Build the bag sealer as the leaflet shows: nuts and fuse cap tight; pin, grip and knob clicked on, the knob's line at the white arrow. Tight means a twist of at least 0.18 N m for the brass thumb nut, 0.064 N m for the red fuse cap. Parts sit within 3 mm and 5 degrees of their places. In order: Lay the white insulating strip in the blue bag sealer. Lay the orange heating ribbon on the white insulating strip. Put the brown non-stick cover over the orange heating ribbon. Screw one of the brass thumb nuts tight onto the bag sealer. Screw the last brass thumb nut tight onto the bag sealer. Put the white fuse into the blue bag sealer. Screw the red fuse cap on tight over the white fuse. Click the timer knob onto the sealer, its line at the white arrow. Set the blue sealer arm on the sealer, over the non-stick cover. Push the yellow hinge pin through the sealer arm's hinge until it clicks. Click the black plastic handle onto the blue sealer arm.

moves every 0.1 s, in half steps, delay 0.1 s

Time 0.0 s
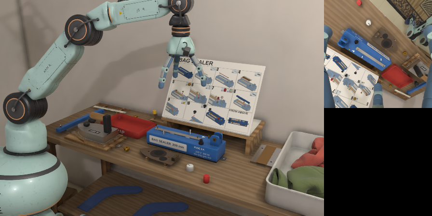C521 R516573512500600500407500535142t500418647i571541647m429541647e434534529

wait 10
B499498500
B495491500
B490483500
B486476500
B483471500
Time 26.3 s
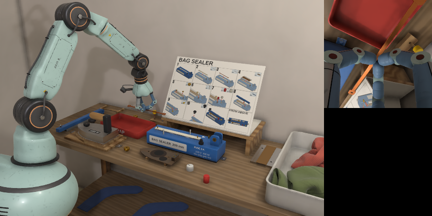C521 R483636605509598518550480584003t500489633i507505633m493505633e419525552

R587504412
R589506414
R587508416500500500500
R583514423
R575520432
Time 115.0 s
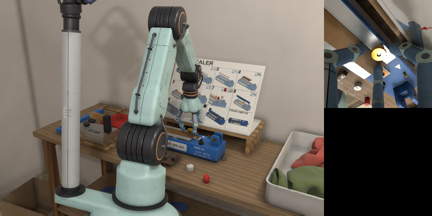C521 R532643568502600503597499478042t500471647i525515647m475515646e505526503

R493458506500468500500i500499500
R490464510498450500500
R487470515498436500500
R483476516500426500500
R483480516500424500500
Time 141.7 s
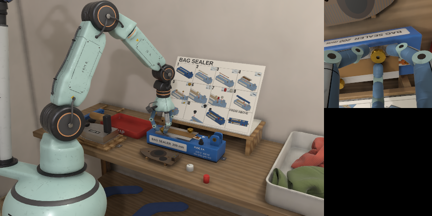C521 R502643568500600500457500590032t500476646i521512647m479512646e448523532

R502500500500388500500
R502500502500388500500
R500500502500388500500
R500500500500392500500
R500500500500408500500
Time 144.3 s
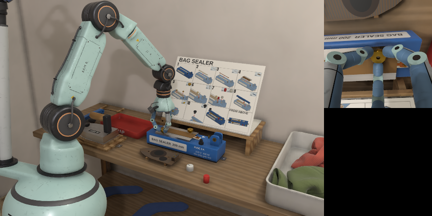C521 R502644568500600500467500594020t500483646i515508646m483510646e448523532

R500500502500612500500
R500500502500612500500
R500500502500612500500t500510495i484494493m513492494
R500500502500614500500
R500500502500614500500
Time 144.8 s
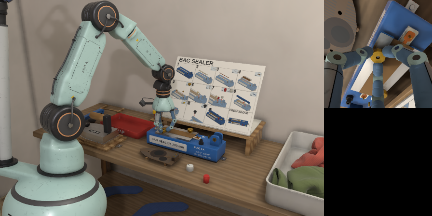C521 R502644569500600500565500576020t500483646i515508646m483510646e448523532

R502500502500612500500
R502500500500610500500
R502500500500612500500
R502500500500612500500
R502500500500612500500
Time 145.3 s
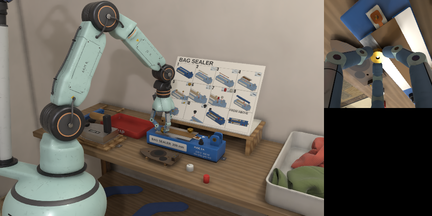C521 R502644569500600500598500480020t500482646i515508647m483509646e448523533

R502500500500612500500
R502500500500612500500m514494493
R502500500500612500500
R502500500498610500500
R502500498498612500500
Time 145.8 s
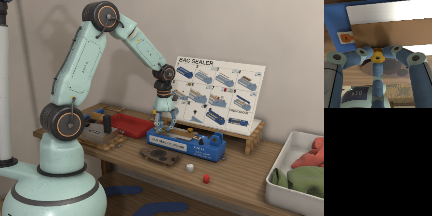C521 R503644569500600500531500405020t500483646i514508647m483509646e449523533

R500500498500612500500
R500500498500608498500
R500500498500586500500
R500500500500562500500
R500500500500532500500t500508496i487495493m512494494
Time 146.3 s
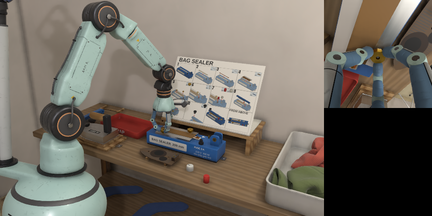C521 R503644568500600500439500421020t500483646i514509647m483510646e449523533

R500500500500510500500t500506497i489496495m510496496
hold
hold
R500500500500498500500t500503499i494498498m505498498
R500500500500494500500t500501500i499500500m500499500
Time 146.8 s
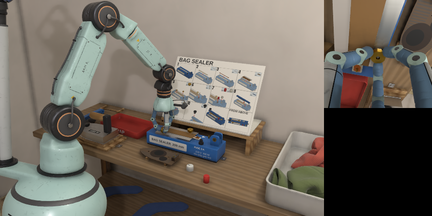C521 R503644568500600500428500431020t500482646i515509647m483510646e449523533

R500500500500486500500t500498500i502501500m498501500
R500500500500472500500t500496500i504502500m497502500
R500502500500436500500m497502500
R500500502500400500500
R498500502500386500500t500498500i503502500m500501500
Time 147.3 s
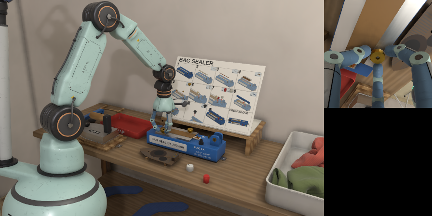C521 R503644568500600500458500409028t500478646i518511647m479512647e449524533

R498500502502382500500
R498500500502382500500
R500500500500384500500
R500500500500382500500
R498500500500382500500
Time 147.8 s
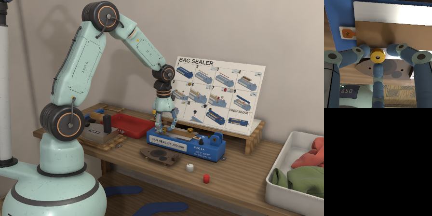C521 R502644569500600500562500422032t500477646i521512647m479512647e448523533

R498500500500382500500
R498500500500382502500
R500500500500382502500
R500500498500384500500
R500500498500382500500
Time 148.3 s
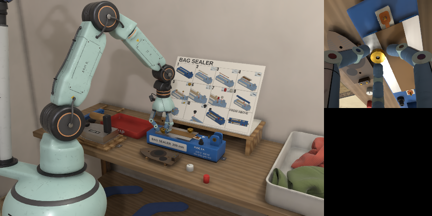C521 R502644569500600500598500521032t500477646i521512647m479512647e448523533

R500500498500380500500
R500500500500382500500
R500500500500382500500
R500500498500384500500
R500500498500384500500
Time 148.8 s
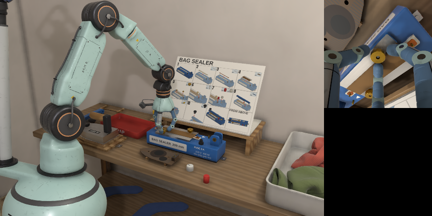C521 R502644568500600500524500597032t500477646i521512647m479512647e448523532

R502500500500382500500
R502500500500384500500
R502500500500404500500
R500500500500430500500
R500500500500462500500
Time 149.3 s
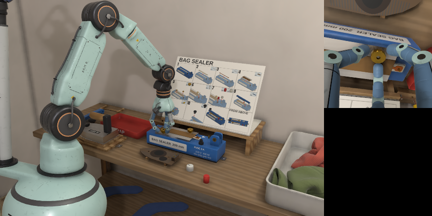C521 R502644568500600500431500573032t500477646i521512647m479512647e448523532

R500500500500486500500
hold
hold
R500500500500504500500t500504501i495497500m505497500
R500500500500506500500
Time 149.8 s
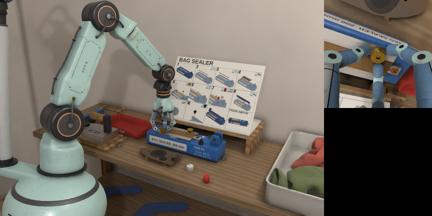C521 R502644568500600500423500564031t500477646i521512647m479512647e448523532

R500500500500508500500t500505500i495497499
R500500500500512500500t500506499i494496499m501499499
R500500500500522500500t500506499i499499499m500499499
R500500500500536500500t500506497i492496496m508495496
R500500500500562500500t500515492i480489488m521487488
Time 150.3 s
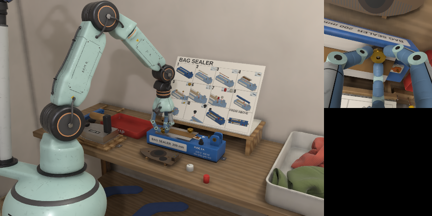C521 R502644568500600500434500575022t500482647i517509647m482511647e448523532

R498500500500588500500t500520489i474485483m527484483
R498500500500600500500t500520488i473485481m527484482
R498498500500600500500t500523486i470484478m529482479
R498498500500602500500t500525484i467483475m531481476
R498498502500602500500t500526484i466483474m532480475
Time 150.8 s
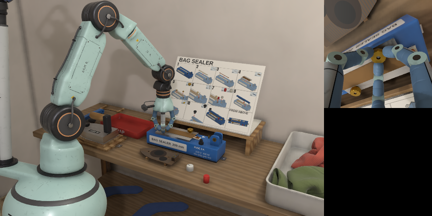C521 R502644568500600500512500599018t500484646i515508646m485510646e448523532

R498498502500602500500
R500498502500602500500m533480474
R500498502500604500500
R500498502500602500500
R502498502500602500500
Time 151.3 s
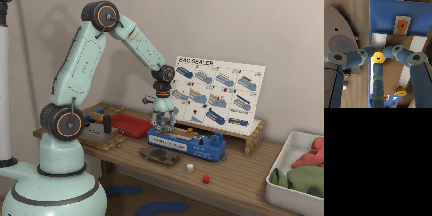C521 R502644568500600500589500546018t500484646i515509646m484509646e448523533

R502498502500598500500
R502498502500582500500
R502498502500562500500
R502498502500554500500
R502498502500552500500
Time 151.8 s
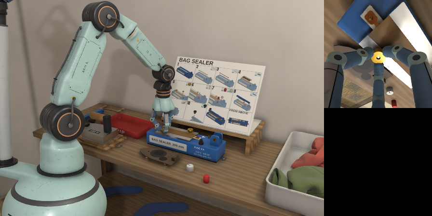C521 R502644569500600500596500472018t500484646i515508646m485511646e449524533

R502498502500548500500
R502498502500542498500i465485474m531478475
R502498502500540498500
R504498501500540500500i464488474m529475475
R502498500500540500500t500521488i469494481m523476481
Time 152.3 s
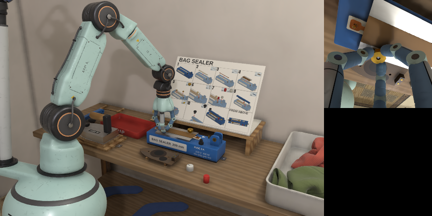C521 R502644569500600500576500435018t500484646i516504646m487514646e449524533

R502498500500540500500i469496482m522474481
R502498500500540500500t500523486i466496478m524471477
R502498498500538500500t500526484i464494475m527469474
R502498498500528498500i463495475m526468473
R500498498500520498500i463496476m525468474
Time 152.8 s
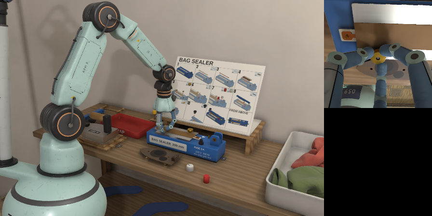C521 R502644569500600500548500412018t500484646i515502645m488515646e449524533

R500498498500516500500i463497476m525467474
R500500500500498500500
Rt501526484i463498476m524466473
hold
Rt501526484i463499476m524465473
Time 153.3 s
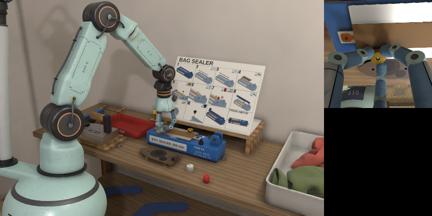C521 R503644569500600500546500411018t500484646i515503645m487514646e449524533

hold
Rt501522487i467495479m526469475
Rt500510495i486497493m513487492
Rt500499500i501500500m500501500
Rt500497500i502502500m498501500
Rt500496500i503503500m495502500
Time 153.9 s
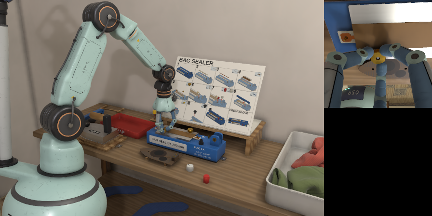C521 R502644569500600500546500411020t500483646i516503646m487515646e449524533

Rt500494500i504507500m493500500
Ri505508500m493499500
Ri503506501m496496501
Ri501503501m499497500
R500498500m500497500
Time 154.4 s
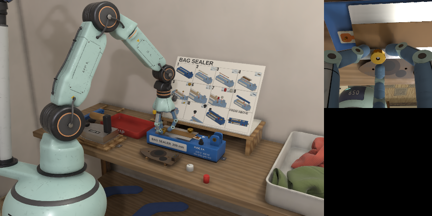C521 R502644569500600500545500411033t500476646i522511646m479515646e449524533

R500496500
R498482502
R494462510502496500500
R481454535503486495500
R469456562504474491500
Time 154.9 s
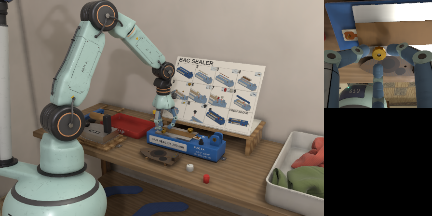C521 R502640570500600500546500411033t500476646i521512647m479513647e446522531

R457464588504462489500
R450472604504456489500
R452484614505454487500
R459494618505452487500
R479506622502454491500
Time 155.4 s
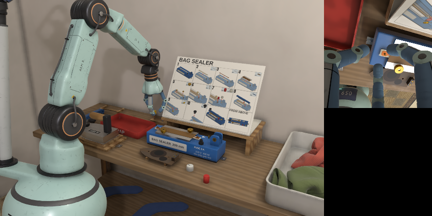C521 R491631594510599505573496432033t500476646i521512647m479513647e439521535

R503518622502458498500
R530528606500462502500
R548532585503464503500
R545534553503474505500
R531536526503486503500
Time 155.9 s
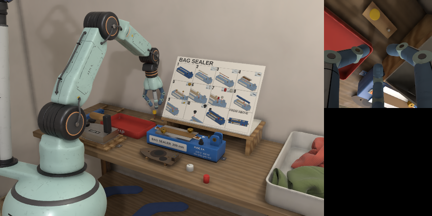C521 R494636624510599510594494466033t500476646i521512647m479512647e447534552

R516526509502494502500
hold
hold
hold
R502506500t500504500i496498500m504497500
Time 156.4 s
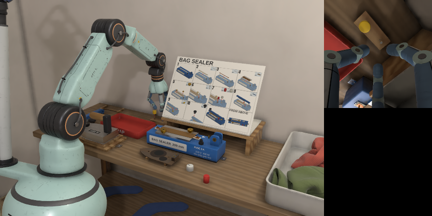C521 R498641628507599512596496472033t500476646i521512647m479512647e451539556

R504512501
R506518501i495498500m504498500
R508520500t500504501i495498500m504498500
R508526500t500504501i496498500m504498500
R507530503t500504500i497498500
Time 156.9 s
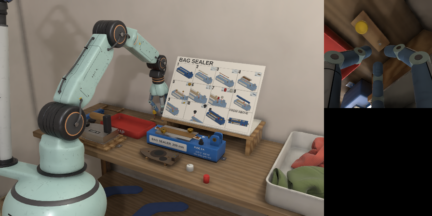C521 R499644628507599512596496472023t500480646i517510647m483510647e452541557

R505532503t500507497i491495496m509495496
R505532503t500501499i499499499m501499499
R505528503i501500500m500500501
R502522502t500498502i503502502
R500518502t500499501
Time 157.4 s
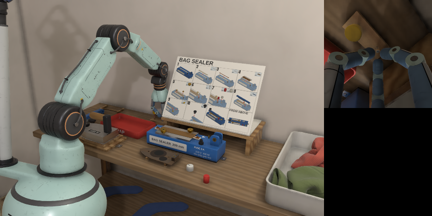C521 R501653628507599512596496472012t500485645i512507645m488507645e454545560

R500514502
R500510502
R500508502
hold
hold
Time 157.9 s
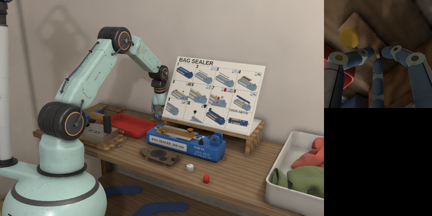C521 R501656629507599512596496472015t500484647i513508647m487508647e455547561

hold
Rt500505500i496497500m505497500
hold
Rt500505500i495497500m506497499
Rt500505500i495497500m506497499
Rt500505500i495497500m505497500
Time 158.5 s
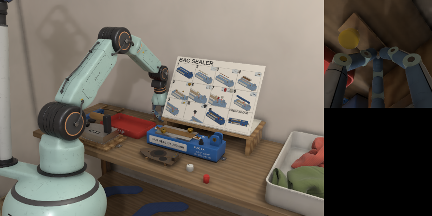C521 R501656629507599512596496472005t500489647i510505647m491505647e455547561

Rt500501499i497499498m502499498
Rt500504497i493496495m506496495
Rt500506496i491495493m509495493
Ri492495495m509495495
Rm508496496
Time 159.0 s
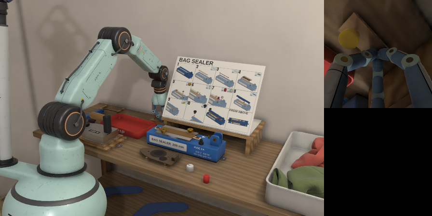C521 R501656629507599512596496472002t500490646i508504646m493504646e455547561

Ri493496496
hold
hold
R500498500
R500496500
R500492500
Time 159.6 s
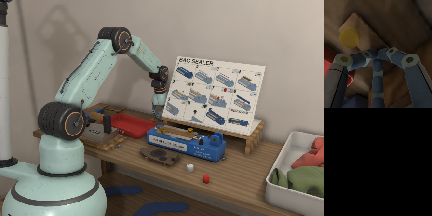C521 R501656629507599512596496472002t500490646i508504646m493504646e455547561

R500488500
R502482500
R500476498
R495466495500496498500
R487456489495490495500
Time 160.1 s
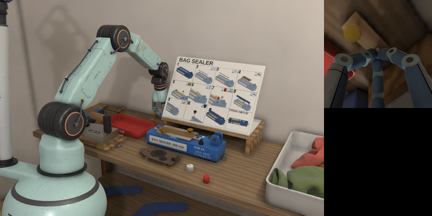C521 R501650628508599512596496473002t500490646i508504646m493504646e454544559

R472444465488476491500
R457438440480460486500
R466438413479444488500
R489442398480434494500
R520452393484434502500
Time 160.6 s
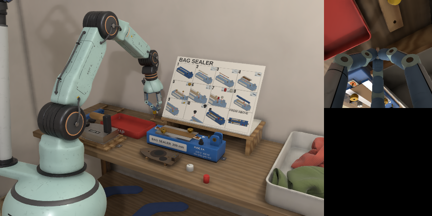C521 R494636613515599503599485509002t500490646i508504646m493504646e445532550

R542462398487436507500
R557474401490436509500
R564482405492436508500
R571492406491436506500i494495496
R575498407491436504500
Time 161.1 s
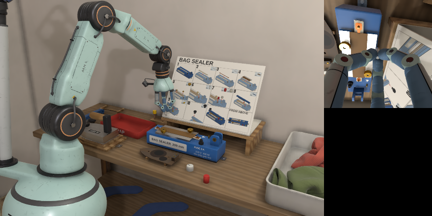C521 R506628586508600501576493565002t500490646i508504646m493504646e445523535

R577500408493436504500
R578502410495436503500
R578504410497436505500
R578506410497434507500
R576508413497436505500
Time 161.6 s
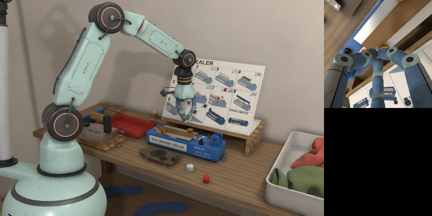C521 R527628560503600500525499597002t500490646i508504646m493504646e454524529

R568512423498442502500
R549516444498456502500
R529520467498474502500
R513514485498488500500
hold
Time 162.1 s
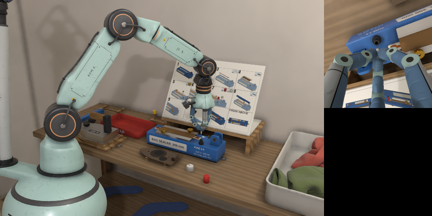C521 R541632545499600500486500599002t500490646i508504646m493504646e466530525

hold
Rt500507496i493497497m507495496
R500502502
R500512502
R498522500
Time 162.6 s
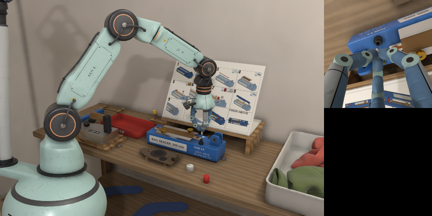C521 R541633544500600500485500599002t500491646i508505647m493504646e466530525

R498522500i493495495
R498516500
R500508502
hold
hold
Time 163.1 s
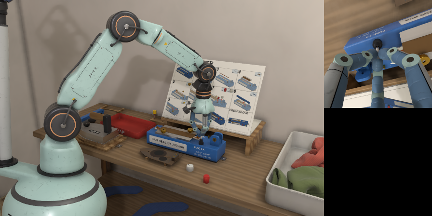C521 R541637545500600500485500599002t500491646i508505646m493504646e468531526

hold
R500502500
R500504500
R500508500
R500510500t500506497i493495496m508496495
R500510500
R500510500
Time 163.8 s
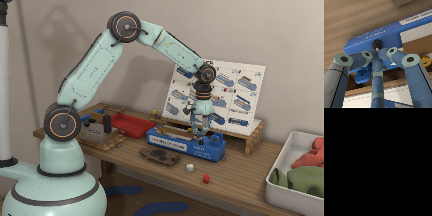C521 R541638545500600500485500599002t500491646i508505646m493504646e468532526

R500510500
R500508500
R500508500
R500510500
R500508500
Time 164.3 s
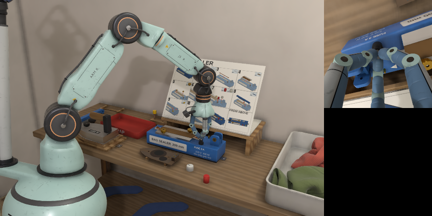C521 R541641545500600500485500599002t500491646i509504646m493504646e469532527

hold
hold
hold
Rt500503499i496498498m504498498
Rt500500499i499500500m501500500
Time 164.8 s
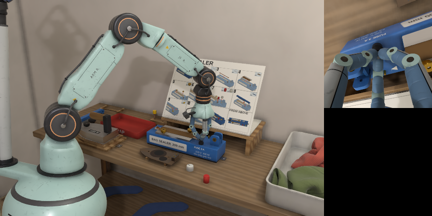C521 R541642545500600500485500599002t500491646i509504646m493504646e470533527

Rt500498500i502501500m498501500
Rt500496500i504502500m496502500
Rt500489500i509505499m490506499
Rt500485500i513508500m486508500
hold
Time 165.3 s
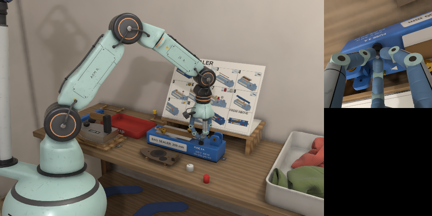C521 R541642545500600500485500599011t500486646i512507646m489506646e470533527

Ri506504501m493504501
Rt500498501
hold
hold
R500498500
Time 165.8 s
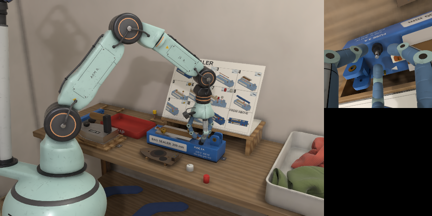C521 R541642545500600500485500599035t500474647i522513647m478513647e470533527

R500486498
R499468494
R495460479502498500500
R490464457502496500500
R492478428500494500500
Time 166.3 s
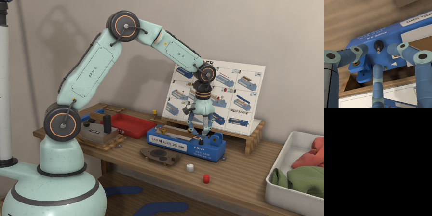C521 R540636543500600500484500599035t500474647i522513647m478513647e467530525

R498494400500494500500
R502506383500494500500
R502514376498494500500
R502520383498496500500
R501524395498496500500
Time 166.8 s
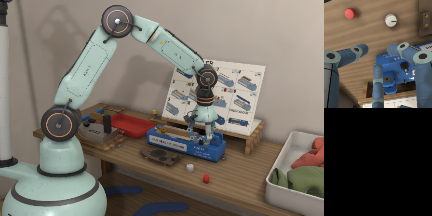C521 R539635515500600501479499598035t500474647i522513647m478513647e465526515

R500530418498496500500
R500536455
R500530484
R499514496
R500504500
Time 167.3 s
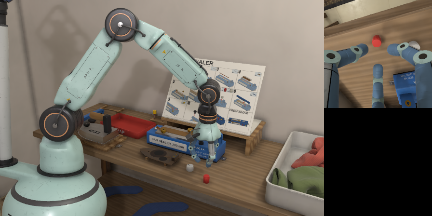C521 R539643498500600500476500597035t500474647i522513647m478513647e470528509

hold
hold
R505518503
R507538505
R506556507
